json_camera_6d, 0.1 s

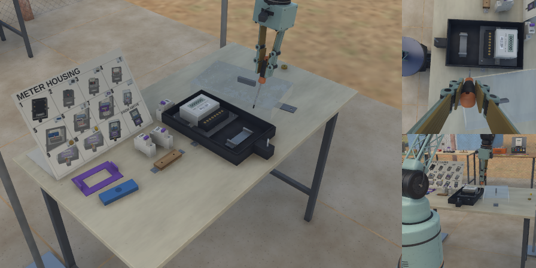R 226 -233 1504, -8 83 55, -67 -46 58, 31. Camera 966, 0 -78 -62
{"arm": {"position": [0.226, -0.233, 1.504], "rotation": [-0.735, 0.323, -0.597, -0.673, -0.456, 0.582], "gripper": 0.031}}

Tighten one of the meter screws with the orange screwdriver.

{"arm": {"position": [0.215, -0.223, 1.499], "rotation": [-0.682, 0.442, -0.582, -0.731, -0.426, 0.533], "gripper": 0.000}}
